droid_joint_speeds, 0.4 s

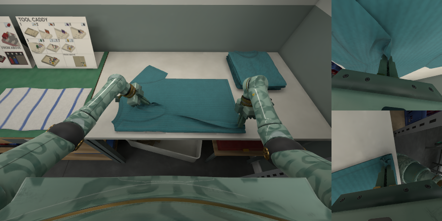R joints 31 19 -4 62 132 153 20, 405 -374 837, -42 0 -91, -91 0 42, 3. L joints 41 13 -34 55 81 -80 121, 544 108 833, 12 -52 -85, 99 0 14, 3. Torso joints 422. Base. Head 0 58. Camera 109 0 1445, 53 0 -85, 0 -100 0

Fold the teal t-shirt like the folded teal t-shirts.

[-0.06, 0.00, 0.05, 0.14, 0.13, -0.15, 0.13, 0.76, -0.04, 0.02, -0.01, 0.09, -0.10, 0.10, -0.01, 0.78, 0.000, 0.000, 0.000, 0.000, 0.00, 0.00]
